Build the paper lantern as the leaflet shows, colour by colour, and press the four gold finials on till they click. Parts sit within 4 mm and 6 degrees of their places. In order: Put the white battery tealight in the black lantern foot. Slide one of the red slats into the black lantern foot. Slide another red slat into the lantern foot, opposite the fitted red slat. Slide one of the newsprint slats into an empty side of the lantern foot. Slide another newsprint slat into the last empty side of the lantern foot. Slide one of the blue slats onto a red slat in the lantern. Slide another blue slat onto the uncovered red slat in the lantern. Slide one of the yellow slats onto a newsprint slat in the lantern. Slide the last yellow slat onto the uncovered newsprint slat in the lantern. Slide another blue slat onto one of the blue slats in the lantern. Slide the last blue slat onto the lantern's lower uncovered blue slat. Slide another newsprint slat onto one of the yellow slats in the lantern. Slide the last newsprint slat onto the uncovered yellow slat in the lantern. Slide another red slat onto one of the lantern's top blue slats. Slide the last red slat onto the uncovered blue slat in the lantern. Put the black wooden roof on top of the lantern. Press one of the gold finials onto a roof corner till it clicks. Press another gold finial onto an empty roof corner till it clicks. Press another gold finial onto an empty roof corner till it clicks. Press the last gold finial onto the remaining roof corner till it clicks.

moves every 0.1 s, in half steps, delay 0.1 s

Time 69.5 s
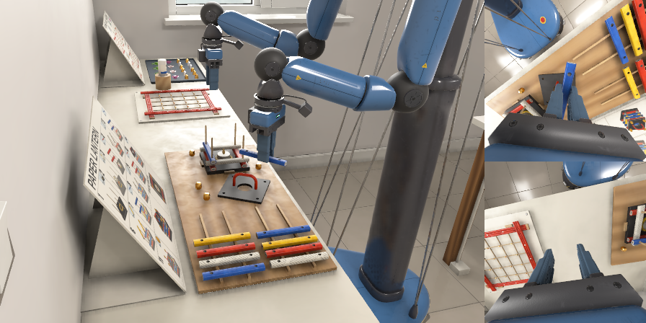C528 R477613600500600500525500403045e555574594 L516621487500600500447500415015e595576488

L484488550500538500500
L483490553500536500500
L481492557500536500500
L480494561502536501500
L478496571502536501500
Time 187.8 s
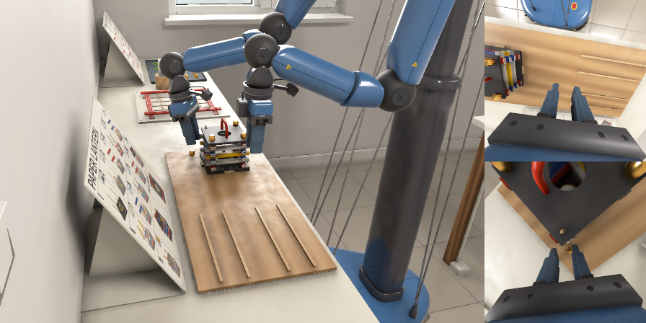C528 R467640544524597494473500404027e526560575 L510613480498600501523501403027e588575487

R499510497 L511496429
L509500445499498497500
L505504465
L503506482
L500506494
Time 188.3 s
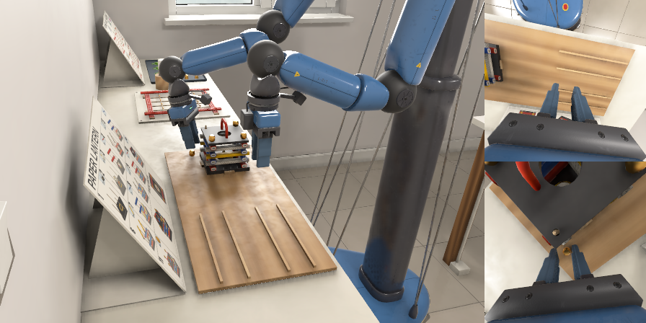C528 R466642544523597493473500404027e524558573 L512613465501600500525500403027e587575484

hold
hold
L500498500
hold
hold
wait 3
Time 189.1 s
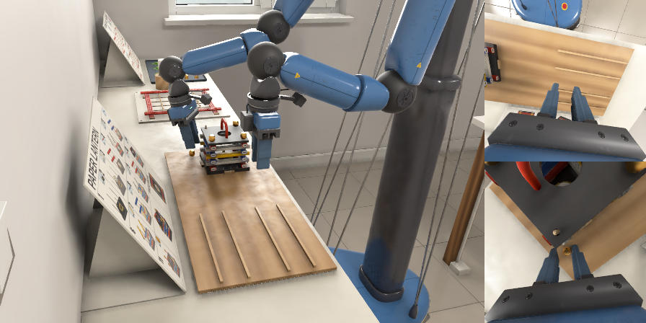C528 R466642544523597493473500404027e524558573 L512614464501600500525500403027e587575484

R501514498
R500528496500498500500
R500528496 L501500498
R500522500
R500512500
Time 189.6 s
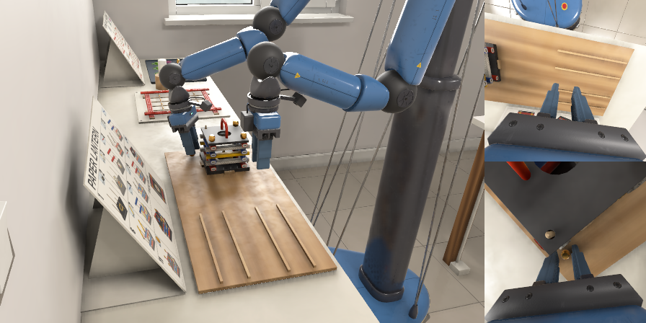C528 R466647543524597494474500403027e521556572 L512614464501600500525500403027e587575484

hold
L502498501
hold
R500500500500500500483
hold
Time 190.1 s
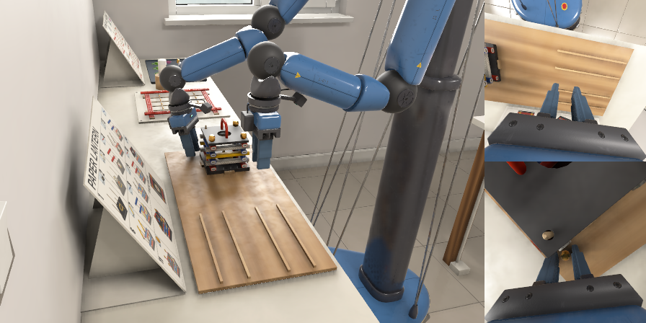C528 R466648543523597494474500403027e520555572 L513614464501600500525500403027e587575484

hold
hold
hold
hold
R500496500
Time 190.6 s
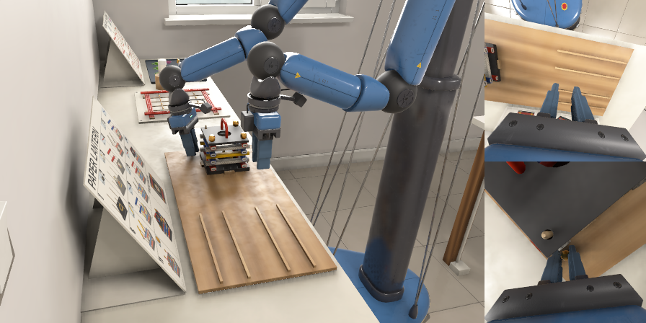C528 R466648543523597494474500403017e519554572 L512614464501600500525500403027e587575484

R500484500
R502468501
R502442501500504500500
R503418499500510500500
R509404499500516500500
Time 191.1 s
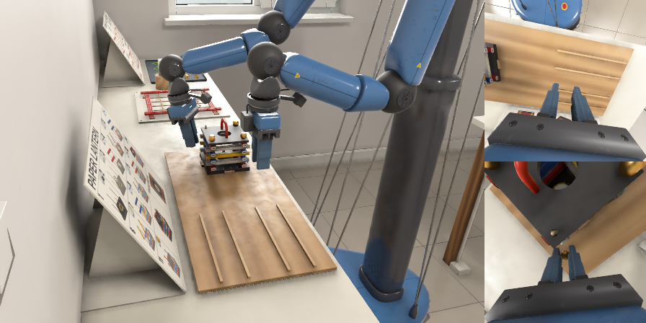C528 R466638543522597493472500404017e524559573 L512614464501600500525500403027e587575484

R514402497501520498500
R522418494501524498500
R532438491501526498500
R539466490499520497500
R539488490499512497500
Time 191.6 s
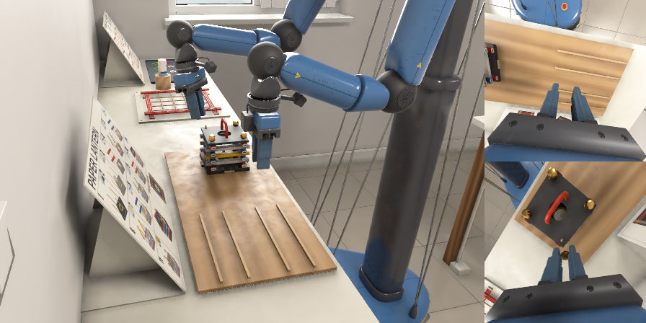C528 R471617542520597489454500411017e534565576 L512614464501600500525500403027e587575484

R529504492
R515512495
R505510498
hold
hold
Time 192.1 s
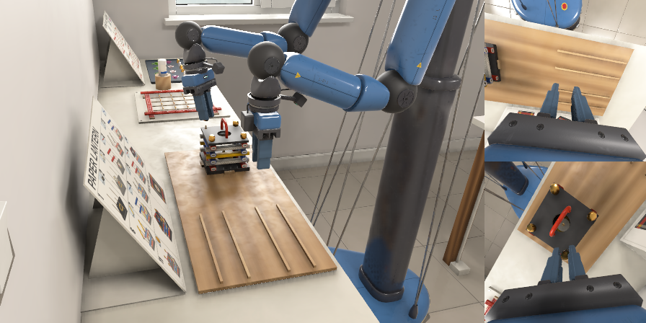C528 R477618540521597488450500414017e539567577 L512614464501600500525500403027e587575484

hold
hold
R500504500
R499510502
R499512502
R500514500
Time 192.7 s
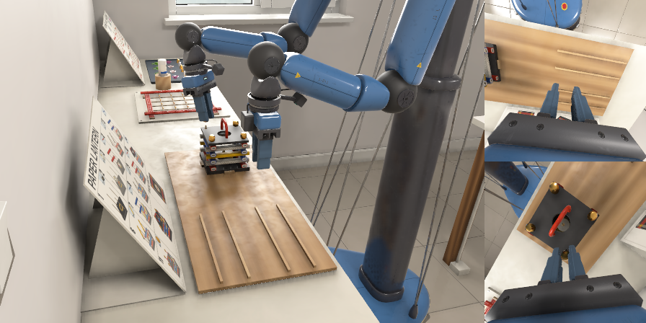C528 R477619540521597488450500414017e539568577 L513614464501600500525500403027e587575484

R500514500
R500512500
R500512500
R500516500
R500518500
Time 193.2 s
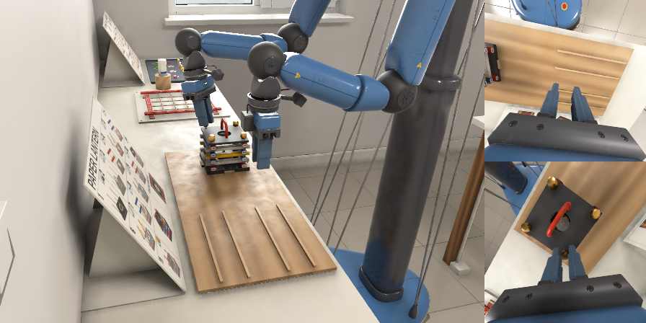C528 R477622540521597488450500414017e539568577 L513614464501600500525500403027e587575484

R500516500
R500516500
hold
R499508502
R499502502
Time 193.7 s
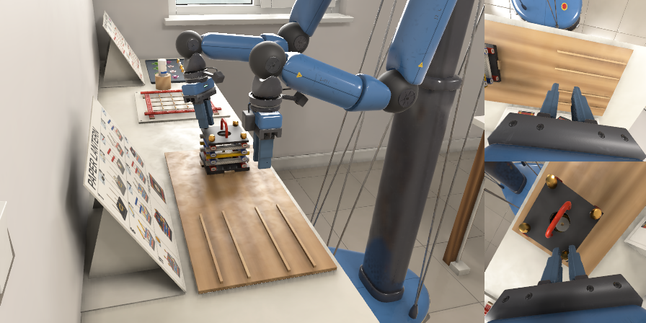C528 R477624540521597488450500414017e538567577 L513613464500600500525500403027e587575484

R500500500
hold
hold
hold
hold
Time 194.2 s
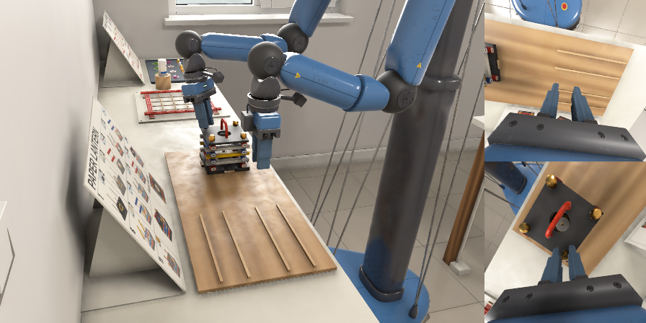C528 R477624540521597488450500414017e539568577 L513614464501600500525500403027e587575484

R499500502500500500517
hold
hold
R500500500
hold
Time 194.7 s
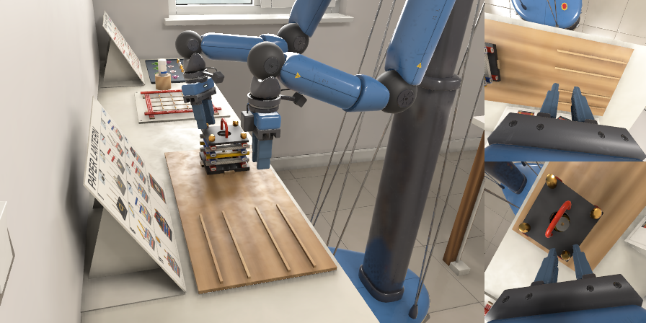C528 R477624540521597488450500414034e539568577 L512614464501600500525500403027e587575484

hold
R499492502501500503500
R497478507504500506500
R493470527507500509500
R483466558509500514500
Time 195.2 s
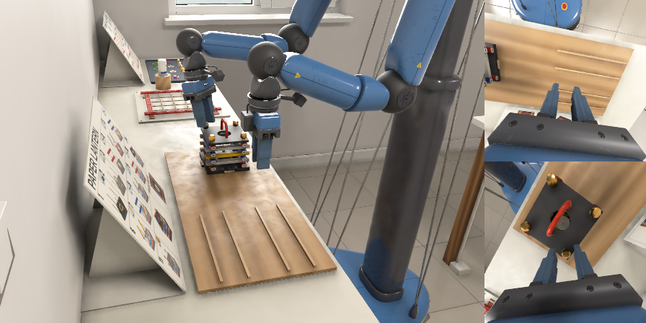C528 R477622541519598489450500414034e540568578 L512614464501600500525500403027e587575484

R475468585510500517500
R471476598510500517500
R470484602507500514500
R471488598506500511500
R477490585505500509500
